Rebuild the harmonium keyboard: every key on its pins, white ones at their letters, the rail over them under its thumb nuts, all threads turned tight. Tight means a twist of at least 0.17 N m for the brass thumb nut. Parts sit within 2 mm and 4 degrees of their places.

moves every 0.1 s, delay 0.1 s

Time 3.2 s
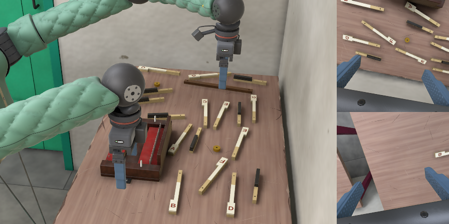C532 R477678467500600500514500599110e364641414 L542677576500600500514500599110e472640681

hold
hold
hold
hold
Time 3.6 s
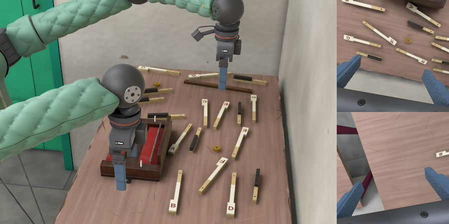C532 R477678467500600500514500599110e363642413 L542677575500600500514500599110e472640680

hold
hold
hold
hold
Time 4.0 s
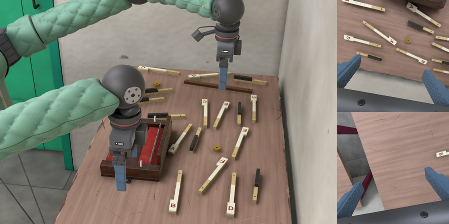C532 R477678466499600500514500599110e363642413 L542677575500600500514500599110e472640680

hold
R500501508500502500500 L500501506500498500500
R502504515500505500460 L502505511500495500500
R505508524500509500460 L505509519500491500500
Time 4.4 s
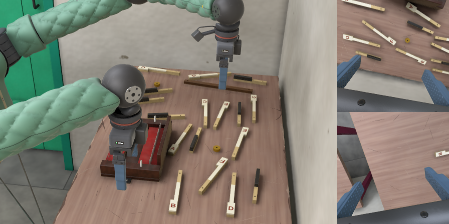C532 R478679469500600500517500598103e365641414 L542678577500600500511500599110e472640682

R507510532500512500460e523490511 L508511526500488500500
R509513543500515500460e529486516 L510513533500485500500
R511514551500518500461e534483520 L512515537500482500500
R512516554500519500500e537484522 L513517540499481500500
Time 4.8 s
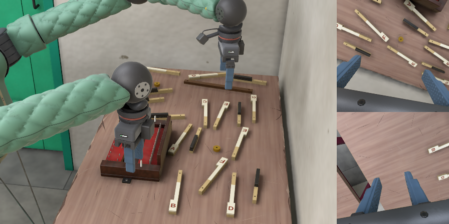C532 R482685485499600500537500593024e373636419 L547684589499600500491500600110e471643690

R512517554500520499500e539484524 L513518540500480499500
R511519554500520499500e540485526 L512519541500480500500
R511519553501520500500e541487528 L512519539500480500500
R512520553501519500500e542488530 L512520539500480500500
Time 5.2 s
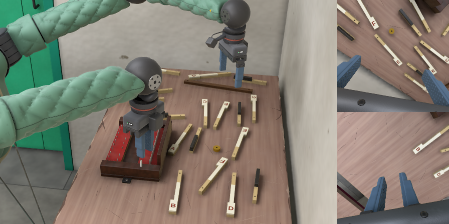C532 R487693506499600500562501579024e387629428 L552692605500600500463500593110e469647700

R512520554500519499500e543488533 L512521540500481500500
R512520553500519499500e543490535 L513520540500481500500
R512521554500520500500e544491538 L513521541500480499500
R512522554501520500500e544493540 L513521540500480499500
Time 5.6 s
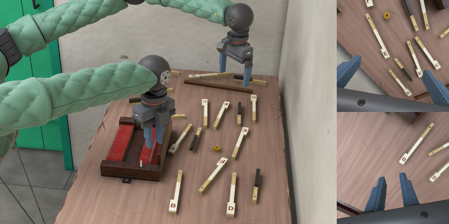C532 R493702528500600500581501559024e402623442 L558702621500600500439500579110e466651709

R512522554501520500500e544494542 L512521540500481500500
R512521553500519499500e542496543 L512521539500481500500
R512521553500519499500e542498546 L512520539500480500500
R511522553500520499500e541500548 L512520539500480500500
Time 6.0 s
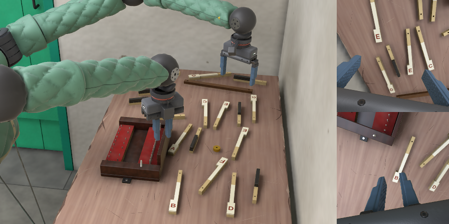C532 R498712550500600499594500534024e417619459 L564711637499600500419500559110e464655717

R511521552501520500500e539502548 L513519538500481499500
R511521551501519500500e537504549 L513517538501481499500
R512522551501519499500e537506552 L512516537501481500500
R512521550500519499500e534508553 L510516532500483500500
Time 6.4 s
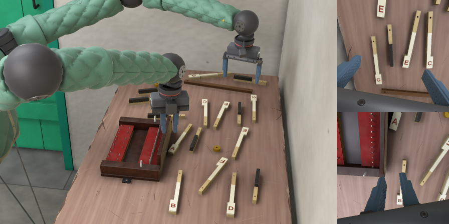C532 R503721572500600500600500507024e430618479 L570719653500600500406500535110e462659722

R511522550500519500500e533511553 L508514527500486500500
R511522551500519500500e531513554 L506511520500489499500
R512521550501519499500e529514554 L505508515500492499500
R509521545501517499500 L502506510501495500500
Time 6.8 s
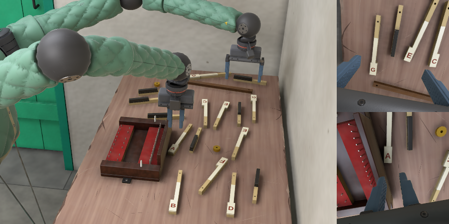C532 R509731593499600499598500479024e441619500 L573725663500600499402500518110e461662725

R508521538500515499500 L500502505501497500500
R506520527500511499500 L499499500
R504520521501508500500
R502520513501505500500
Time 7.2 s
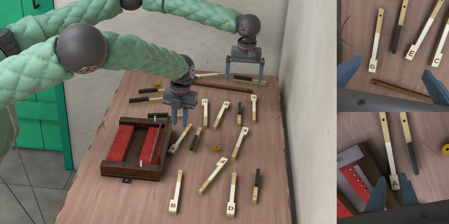C532 R512740606500600500593500463024e447624514 L574726664500600500401500516110e461662725

R501518507500503499500
R500514502
R499508500
R499503499
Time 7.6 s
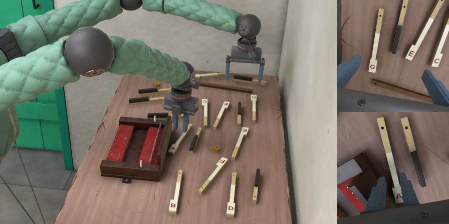C532 R513747608500600500592499460024e450627517 L574726664500600500401500516110e461662725

hold
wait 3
R498498499
R498497498e504507504 L498497499
R498497498e504507504 L497496498
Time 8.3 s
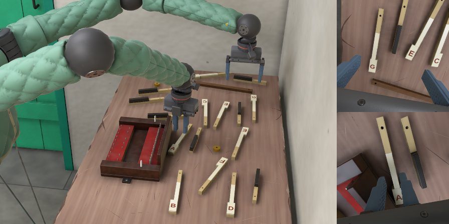C532 R512747608500600500592499460024e449627517 L574726664500600500401500516110e461662725

Re505508504
hold
hold
R499503499
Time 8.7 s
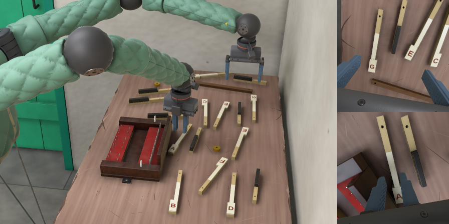C532 R512747608500600500592499460024e449626517 L573726664500600500401500516110e461662725

R499507499
R499512498
R499514498500501500500
R499514499
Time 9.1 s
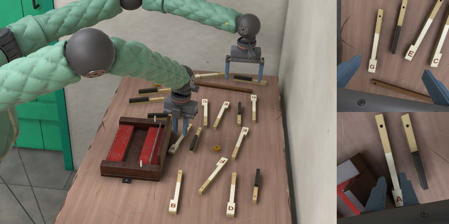C532 R512751607500600499592499460024e451629518 L573726664500600500401500516110e461662725

R499513499
R499509499
R499505499501500500500
R499502499
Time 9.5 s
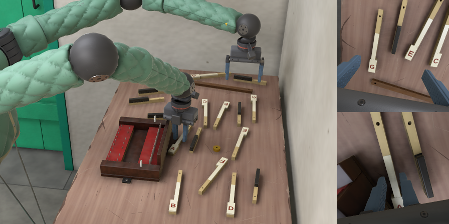C532 R512756607500600499591500460024e452632518 L573726664500600500401500516110e461662725

hold
hold
R499499500500500500482
hold
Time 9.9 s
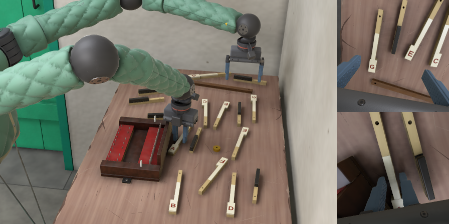C532 R512757607500600500591500460024e452632518 L573726664500600500401500516110e461662725

hold
R499498499
hold
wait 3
R499488499 L504504500
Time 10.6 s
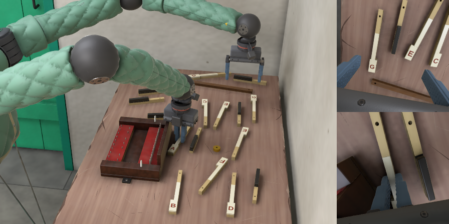C532 R512757607500600500591500460011e452632518 L573726664500600500401500516110e461662725

R499476499e498496502 L511511500500500500460
R499464499 L519519499500500500460
R498459500 L524522500500500500460
R498456499 L522524500500500500460
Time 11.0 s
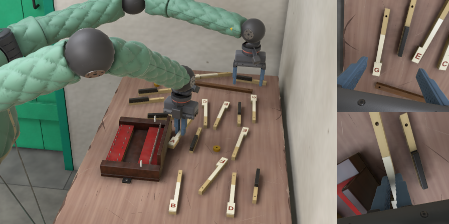C532 R512745607500600500592500460011e449626516 L581733664500600500401500516070e466667719

R497456498500502500500 L517525500500500499460
R492461497500506500500 L510524499500500499460
R486469495499510500500e491486500 L505520499500500499460
R481476493500514500500e490484501 L502515499
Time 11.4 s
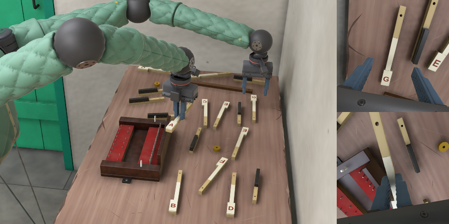C532 R510729606500600500588500453011e443617513 L586744664500600500401500516061e469673715

R479482492500517500500 L500507500500500500463
R478486491500518501500 L499502499
R477488491500519501500 L498500499
R477492491500519500500
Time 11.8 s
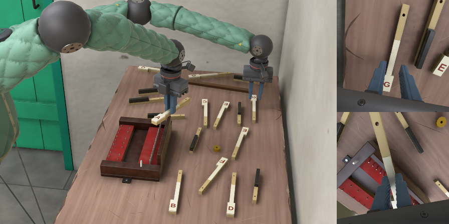C532 R501724603500600500574500432011e436607512 L586747664500600499401500516024e470674714

R477494491500519500500
R477496491500518500500
R477498491500518501500e492489506
R478499491500518500500e492489508
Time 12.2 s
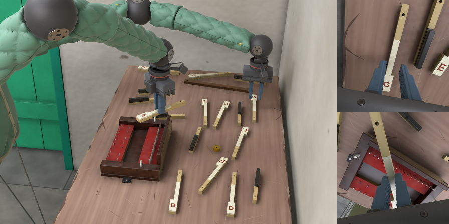C532 R492723600500600500553500415011e429599512 L586746665500600499401500516024e470674714

R478499491500518500500e493491506
R477500491499518500500e497498497
R477500491500518501500e501503491
R477502491500518501500e499501494
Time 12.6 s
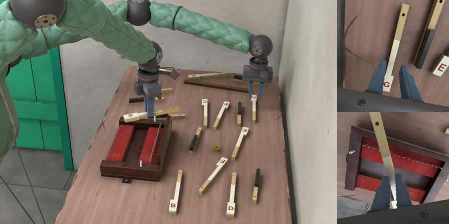C532 R483723597499600500529500404011e424594511 L586747665500600499401500516024e470674714

R477502491500518500500e495495502
R477502492500518500500e494493505
R477501492500518500500e498498499
R480502492500516500500e503505492
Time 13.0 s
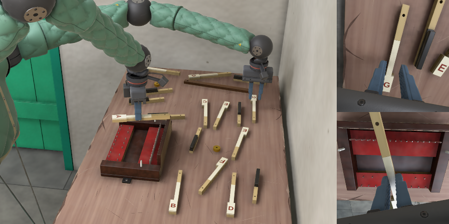C532 R474724593499600500504500400011e419589511 L586746665500600499401500516024e470674714

R482504492500514501500e504506494
R487505493500511501500e504503501
R490504496500508500500e505502505
R493504498e507504505
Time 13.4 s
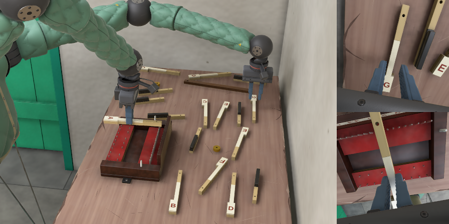C532 R469727591499600500487500401011e417588510 L586747664500600499401500516024e470674714

R495505499500502500500e509507505
R498506499e511509504
R499506499e512510503
R499505498
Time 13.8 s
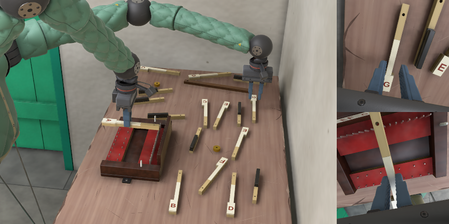C532 R468729591498600500485500401011e418589511 L586747665500600499401500516024e470674714

R499503499
hold
R499499500
hold
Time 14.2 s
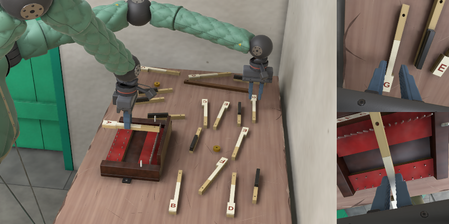C532 R468731591499600500485500401011e418589512 L586746665500600499401500516024e470674714

hold
R499503499500501500500 L499502499
R499507499 L499507499
R499512499 L500513500
R499515499 L500514500
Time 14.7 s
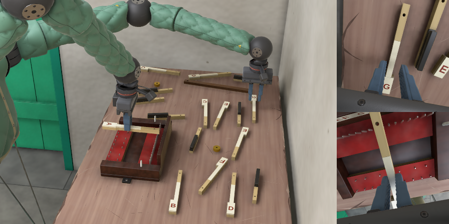C532 R468734591498600500485500401011e420590513 L587750665500600499401500516024e470676714

R499517499 L499514500
R499515499500500499500e518518500 L498511499e506509488
R498511499e519520494 L498509499e506508488
R498508499e518519491 L499504499501500499500e506509488
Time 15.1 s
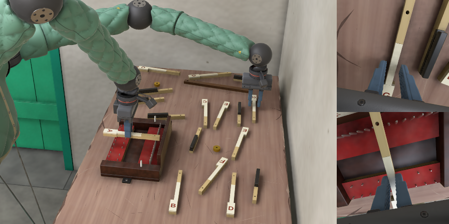C532 R468740591499600500485500401011e424594514 L587756665500600499401500516024e470677713

R499506499e517519491 L499501499
R499506499e516519491 L498500500500500500482
R499506500e515519492
R499506500e515519492
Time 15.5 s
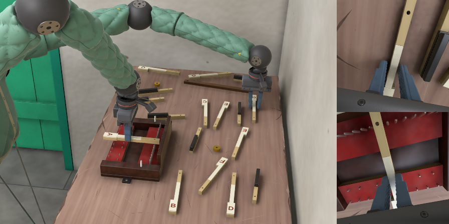C532 R468744591499600500485500401011e428598510 L587757665500600500401500516011e470678713

R498507499e516520492 L499498499
R498506499e515520491
R498506499e515520491
R498506499e515520491
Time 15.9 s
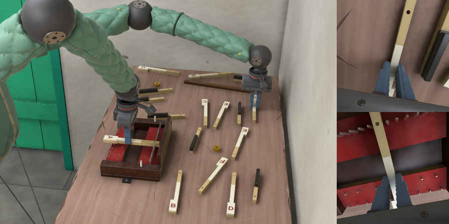C532 R468747591499600500485500401011e431603507 L587757665500600500401500516011e471678713

R499505500e514519492
R499505500500500499500e513519492
R499504499
R499502499
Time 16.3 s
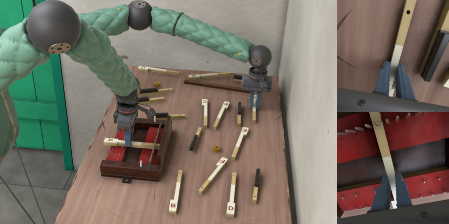C532 R468749591500600500485500401011e434607505 L587757665500600500401500516011e471678713

hold
R498499499
hold
hold
R499499499500500500510
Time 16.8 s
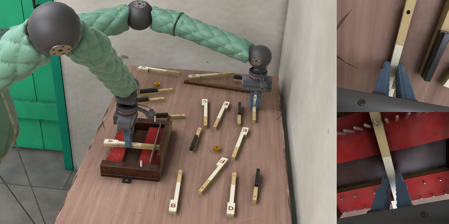C532 R468749591500600500485500401011e434607505 L587757665500600500401500516011e471678713

R499499499500500500505
hold
hold
L498497499
L498490499
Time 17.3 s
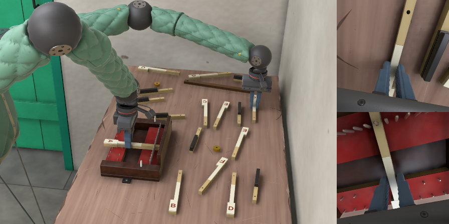C532 R468750590500600500485500401016e434607505 L587757665500600500401500516011e471678713

L498481499
L498473499500499500500
R498497500 L495469497500498500500
R498491500 L486471492501495500500
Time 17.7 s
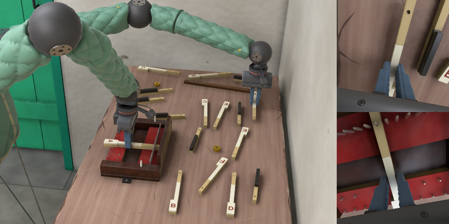C532 R468750590500600500485500401016e434607505 L586749664500600500401500515011e470674714

R500484499500500500508 L476476487501491500500
R504477497500498500500 L467480481500488500500
R510474495500495500500 L461482478500486500500e492488511
R518473492500491500500 L457484475500484500500
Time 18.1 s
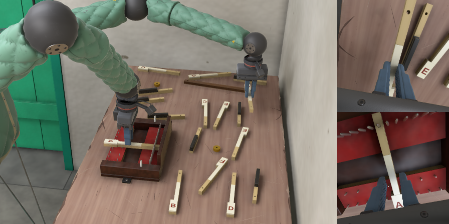C532 R469743590500600499487499401024e431605500 L576741659500600500400500502011e465667721

R525474488500488500500 L457487475500484501500
R532478485500484500500 L457490475499484501500
R538482483500482500500 L459490476499484501500
R542487482500480500500 L458491476500484500500e495492505
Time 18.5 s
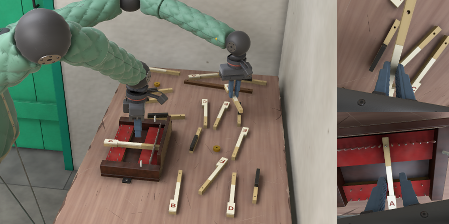C532 R481733585500600499506499400024e431610490 L559736649500600500402500479011e460663728

R542493482500480500500 L458492475500485500500e496490502
R541498481500479499500e515529489 L457492475500485501500e497493502
R541501481500479499500e516530492 L456492476500484501500e498496501
R541504481500479499500e518531494 L457493476500484501500e499495500
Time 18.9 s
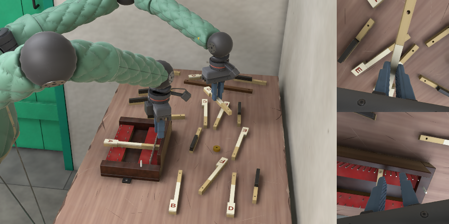C532 R498731578500600500534500406024e435620484 L542733639500600500409500458011e456658731

R542507481500480500500e519534496 L457494476500484500500
R542509481500480500500e520535498 L458494475500484500500
R541511482500480499500e519535500 L458494476500484501500
R541511482500479499500e519534502 L458494476500484501500
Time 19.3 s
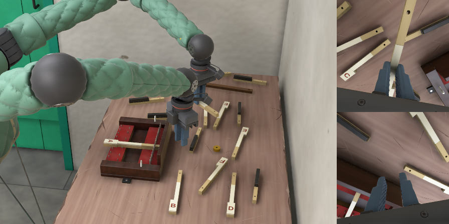C532 R516735570499600500560500420024e440631481 L525732630500600501421501439011e454654732

R541512482500480499500e519535504 L457495476500484500500
R536511484500482499500e518533506 L458495475500485500500
R531512486500484499500e516530507 L457495475500485501500
R523511489500488500500 L457496475500484501500
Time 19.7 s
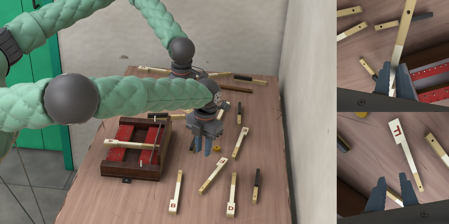C532 R532740564500600500579500439024e445642481 L508730620500600501437500423011e453650731

R516510492500492500500 L458496476500484500500
R510510495500495499500 L458497476499484500500
R505507497500497499500 L458497476499484500500e506491485
R502504498 L458498476500485501500
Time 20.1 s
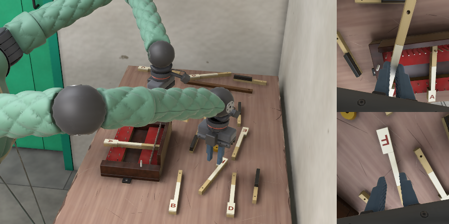C532 R539745561500600500585500448024e448646482 L491729611500600500456500410011e454645727

R500503499 L457499475500485501500
R499501499 L462500478500486501500
L469501482500488500500
L476502486500491500500
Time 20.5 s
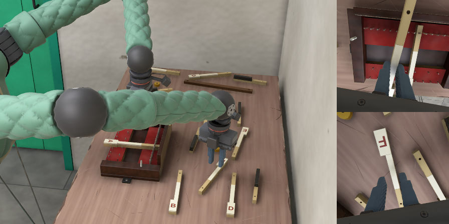C532 R539746561500600500586500448024e448647483 L476730602499600500475500403011e457641721

L482504490500494500500
L488505493500496500500e506500491
L492507496
L496509497500499500500
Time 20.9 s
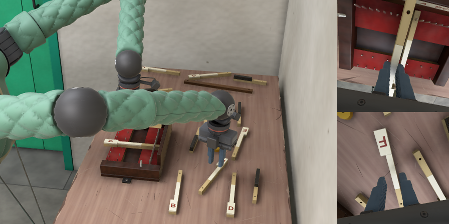C532 R539746561500600500586500448024e448647483 L469732598499600500484500401011e458640718

L498511499
L499510499
L500507500
L499503499
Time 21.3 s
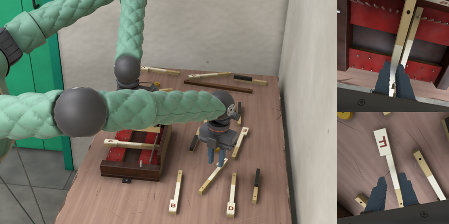C532 R539746561500600500586500448024e448647483 L469736598499600500484500401011e459642717

hold
hold
hold
R499503499 L500501499
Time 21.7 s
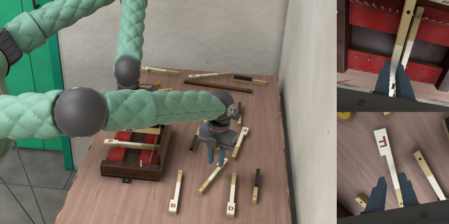C532 R539746561500600500586500448024e448647483 L469737598499600500484500401011e459642717

R499508499 L501503499
R499513499 L501507499
R499515499 L500509499
R499515499 L499510499
